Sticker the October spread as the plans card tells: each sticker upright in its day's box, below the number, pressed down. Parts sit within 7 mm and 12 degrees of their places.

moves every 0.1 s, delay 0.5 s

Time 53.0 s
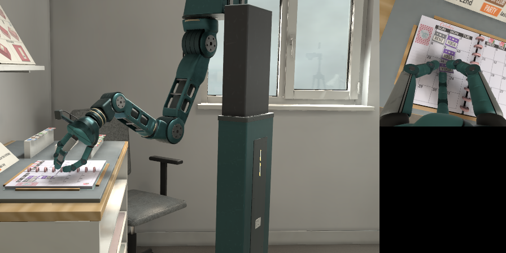C507 R408570582444582489510520598018t500483653i515509653m485509653e483552650

R499510500504500481500
R501509501504500481500
R501506500504500481500
R499503500504500481500
R498502500504500481500
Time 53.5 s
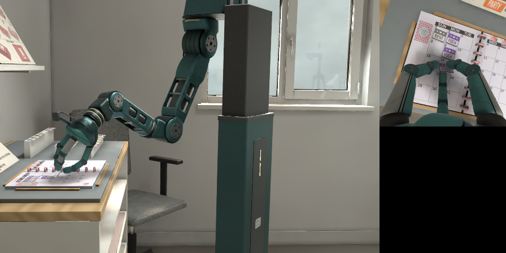C507 R408572582453588491512516598018t500483653i515509653m485509653e479550648

R497502500503500483500t500498500i502501500m498501500
R495499500501501496500t500496500i504502500m498501500
R492494499498503510500i503502500
R491496500497505516500
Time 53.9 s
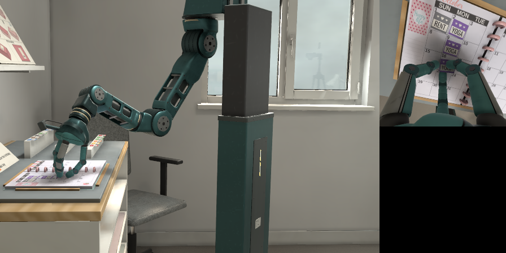C507 R408575582480598496515507599018t500483653i515509653m485509653e469542643

R489499502497507516500
R491505502498506510500
R495509501
R498508500
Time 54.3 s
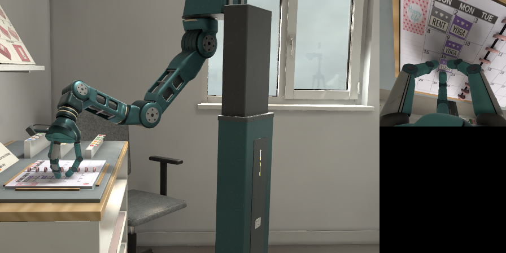C507 R406575582487599498517504598024t500480653i518510653m483510653e465539641

hold
R499506500501500500500m496502502
Rm495503503
R498503501m494504503
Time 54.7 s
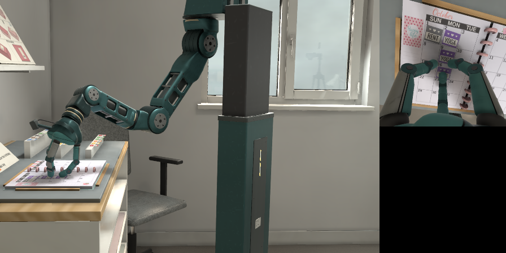C507 R403575583472596497524510597024t500479653i518510653m484509651e469542643

R497491507
R494479515m493504504
R490478528500500503500m497502501
R486485541499501507500m501499500
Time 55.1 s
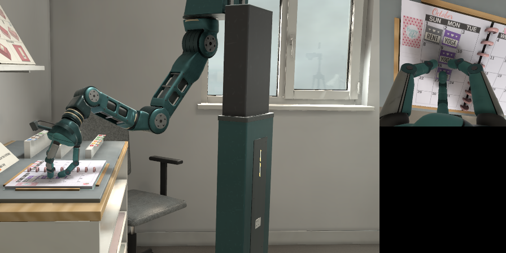C507 R403576583472596497524510597022t500479653i518510653m486508650e469543643

R485492548499501508500m502499499
R484493549500500507500m502499499
R483494549500500506500
R482495549500500506500
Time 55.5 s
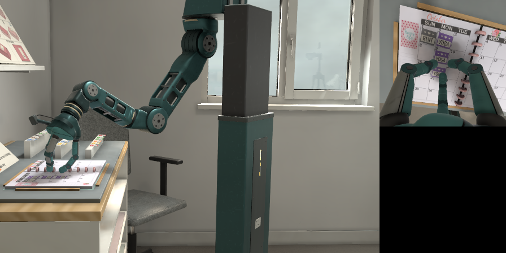C507 R400569589471596497524510597027t500479653i518510653m479512654e468543645

R482495549500501507500
R483494549500501507500
R484493550499500507500
R484494550499500506500
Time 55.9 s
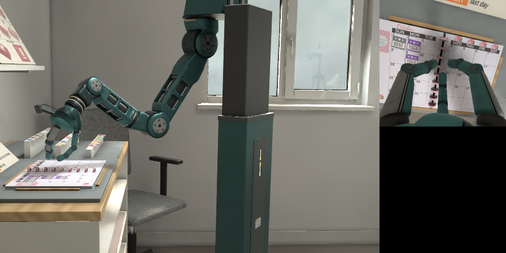C507 R393566610460592496523514596026t500479653i518510653m481511653e470549657

R483495549500501506500
R482495549500501507500
R483494549500500507500
R483494549500500507500
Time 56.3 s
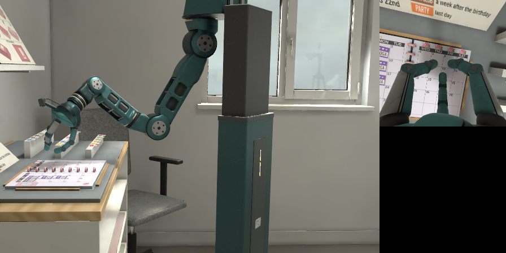C507 R386563632451587496522517596026t500479653i518510653m481511653e471551667

R483494549500501507500
R483494550499501506500
R483494549499500506500
R483495549500500507500
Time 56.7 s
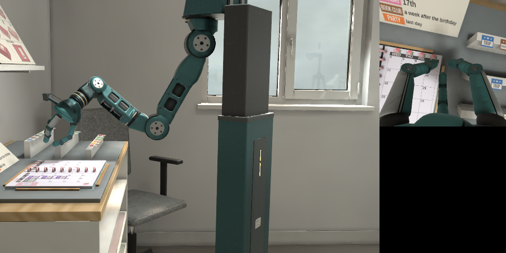C507 R378560653442582495520520596026t500479653i518510653m481511653e471552676

R483495549500501507500
R483494549500501507500
R483493549500501507500
R483495547499501506500
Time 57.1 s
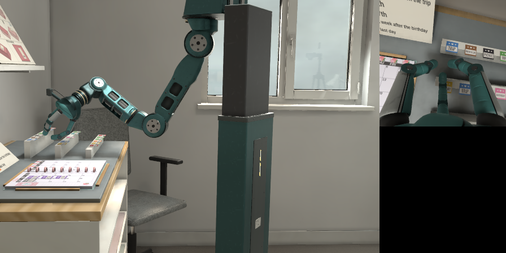C507 R371557675435576495519523596026t500479653i518510653m481511653e468551685

R485500541499500506500
R489505533500500505500
R493512522500501503500
R496517511
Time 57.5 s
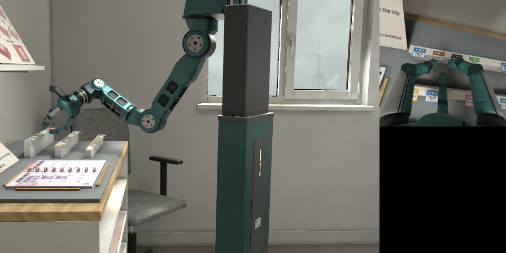C507 R364555696427568495517525595026t500479653i518510653m481511653e465547695

R498512504
hold
R500500500
hold
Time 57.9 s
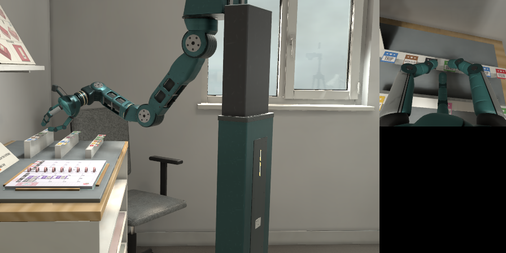C507 R359557711423563495515527595026t500479653i518510653m481511653e463544702

hold
R500503499
R499507499
R497509499500500501500
R496508499500500502500
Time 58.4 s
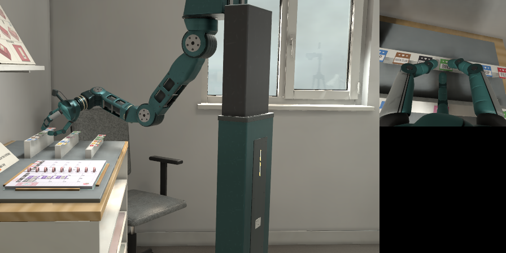C507 R358560712422563495516527595026t500479653i518510653m481511653e463544702

R496505499500499505500
R496502500500499507500
R498499501499500507500
R500496500499501505500
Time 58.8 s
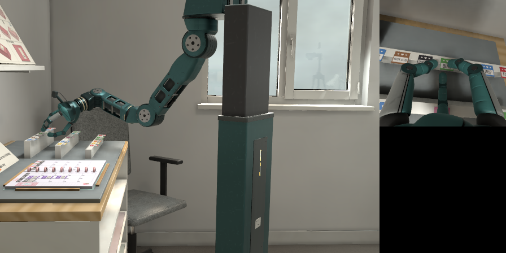C507 R358562712422563495516527595026t500479653i518510653m481511653e463544702

R501493500
R501489500500500501500
R501479499
R502472494t500504500i497498500m503498500
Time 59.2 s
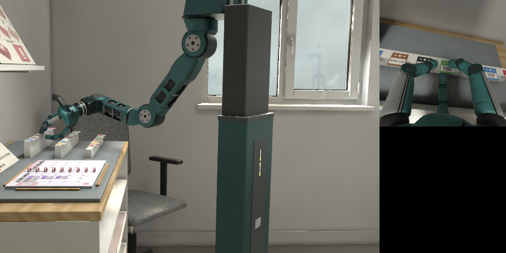C507 R356563712417556494513528595026t500479653i518510653m481511653e464545702

R506476479501499498500t500503499i496498499m504498499
R511488464501498495500t500503499
R514498455501498494500
R515504453501498494500t500502499i498499499m502499499
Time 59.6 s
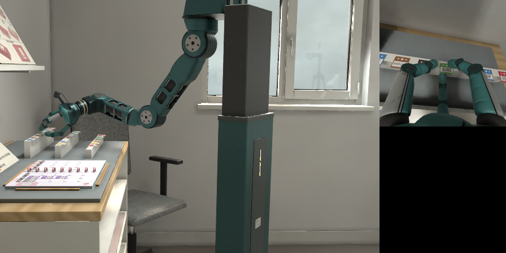C507 R356558712416554495513529595026t500479653i518510653m481511653e465545702

R515507452501498494500t500500501i500500501m500500501
R515508453500498494500t500501500i498499500m502499500
R516508453500498494500i498499499m502499499
R515507453501498495500t500499500i501500500m499500500
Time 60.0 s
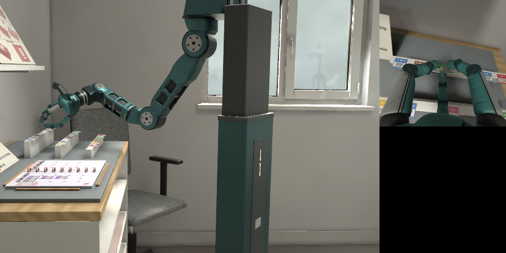C507 R360552698419558494512527595018t500482652i515509652m485509652e466547696

R515507453501498495500m499501501
R515507453500498494500t500499501
R515507453500498494500
R515508452501498494500
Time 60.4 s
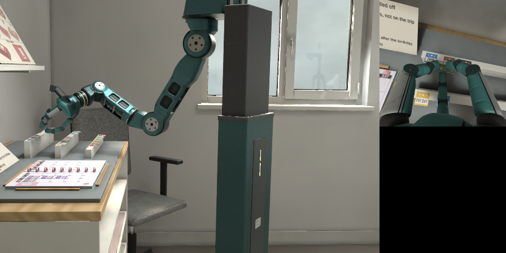C507 R367555677425566492512525596015t500483652i513508652m486508652e470551687

R515508452501498494500
R515507453501498494500
R515507453500497494500
R515507454500497494500
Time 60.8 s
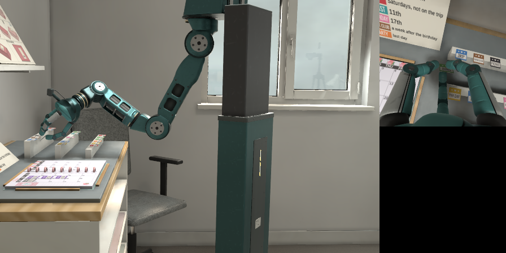C507 R373558657431572491511523597018t500482653i515508652m485509653e473553679

R513508459501498495500
R511510467501499495500
R507514478500499497500
R504516487
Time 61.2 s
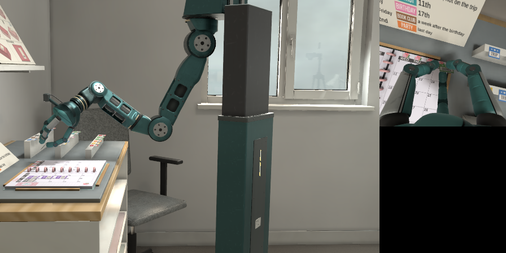C507 R380562636438578490510521597018t500482653i515508652m485509653e473553671

R502511494
hold
hold
R501507500501500492500
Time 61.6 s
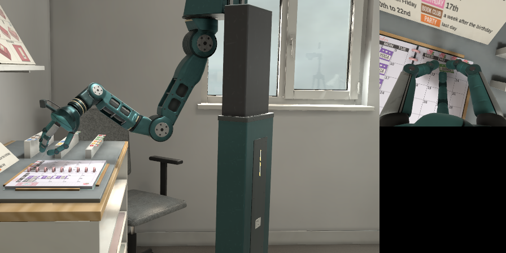C507 R384567621444582490510519598018t500482653i515508652m485509653e474552665

R502513500503500484500
R501512500504500481500
R500509500504500481500
R500505500504500481500
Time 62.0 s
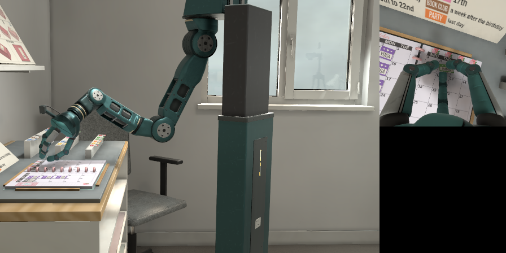C507 R385569620444582489510519598018t500482653i515508652m485509653e475553665

R499503500504500481500
R498503500504500480500
R497503499504500483500t500498499i502501500m497502500
R495499499501501496500t500497499i503502500m494504500
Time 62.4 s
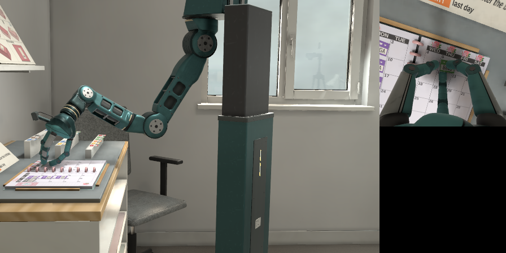C507 R386575620466594493514512598018t500482653i515508652m485509653e465547662

R492495500498503510500t500497500m493504501
R490496501497506516500m497502500
R488499501497507516500
R491505501498505510500m501499500
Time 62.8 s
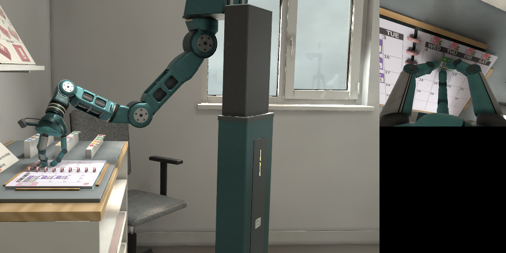C507 R386576620493600499515502599017t500482653i515509652m487508652e452537659

R495509501500503504500
R498509501
Rm497502503
hold
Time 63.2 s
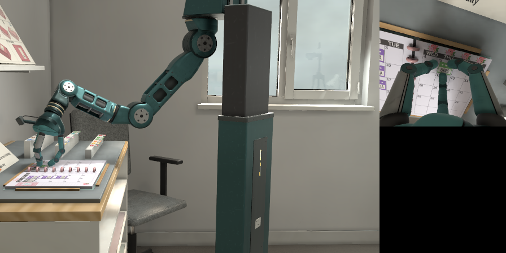C507 R381575620476597497522508597026t500479653i518510652m481511652e458541660

Rm494503505
R499504501m493504505
R500493507m492505505
R503482515500500500500m491505505
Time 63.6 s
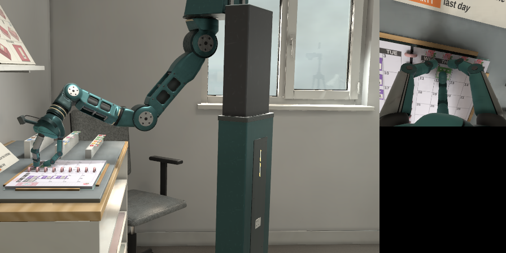C507 R380576620472596497524510597022t500479653i518510652m486508650e459542660

R508480529499500504500m495503502
R513487542499500508500m501499499
R516493549499500509500m503498498
R516495551500500508500
R514496550500501508500m502499499
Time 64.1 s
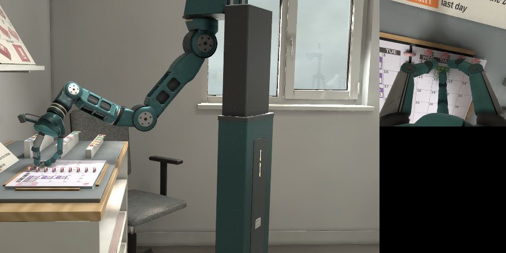C507 R381572623472596497524510597027t500479653i518510652m480512654e459543661

R514497550500501508500
R515497551500500507500
R515496551499500507500
R515496551499501508500
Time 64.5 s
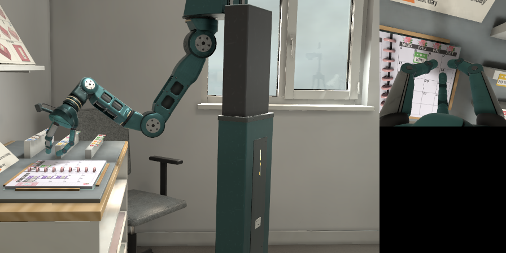C507 R387568643460592496523514596026t500479653i518510652m481511653e469551672

R515497550500501508500
R515497550500500507500
R514497550500500507500
R514497550500501508500
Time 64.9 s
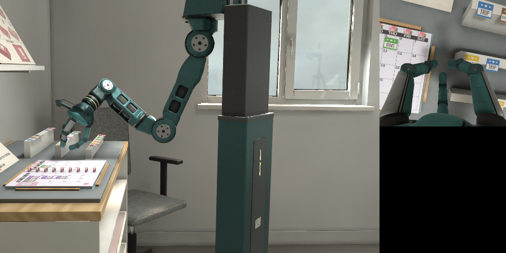C507 R393566664450586495521518596025t500479653i518510652m482510653e480556680

R515497550500501508500
R515496551499501508500
R515496551499501507500
R514497550500501507500
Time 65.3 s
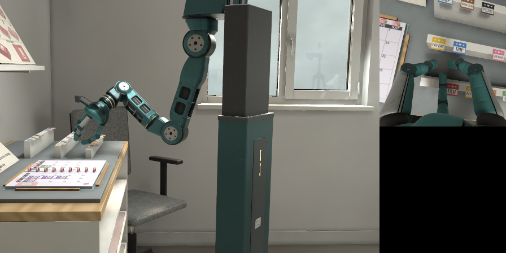C507 R400564686440580495519521596025t500479653i518510652m482510653e489559686

R513498549500500508500
R512501542500500507500
R510506533500501505500
R506513521500501503500
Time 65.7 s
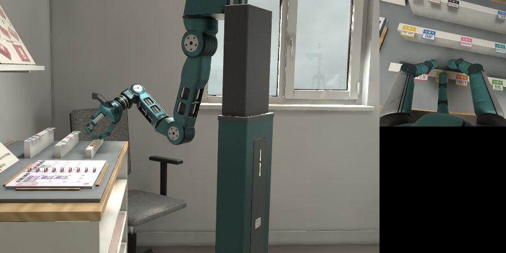C507 R406562708430571495518525595025t500479653i518510652m482510653e493559692

R503518511
R501513504
hold
hold
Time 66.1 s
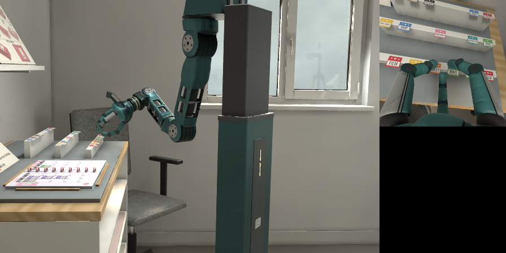C507 R412562726423564495515527595025t500479653i518510652m482510653e495558698

hold
R499504500
R497509500
R496510500500500501500
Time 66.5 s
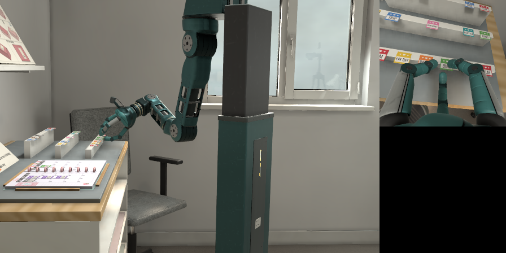C507 R413567729422563495515527595025t500479653i518510652m482510653e496558698

R496508500500500502500
R496505500500500505500
R496502499499500507500
R498499500499500506500
R500496500500500505500
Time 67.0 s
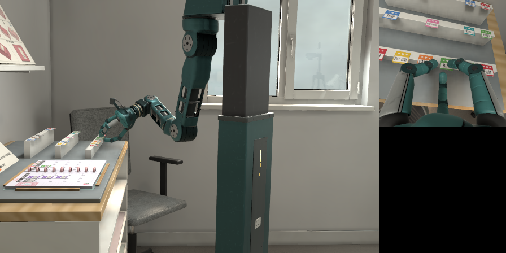C507 R412570729422563495515527595025t500479653i518510652m482510653e496558698

R501493500
R500488500
R500479499
R499472494t500503500i498499500m503498500
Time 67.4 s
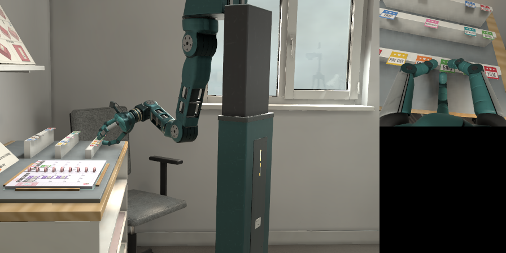C507 R410571729418557494513528595025t500479653i518510652m482510653e497559697

R497475478500499498500t500503499i497498499m504498498
R495484462500498496500
R494494452500498495500i499500500m501499500
R493500449501498495500t500502500i499499500m502499500
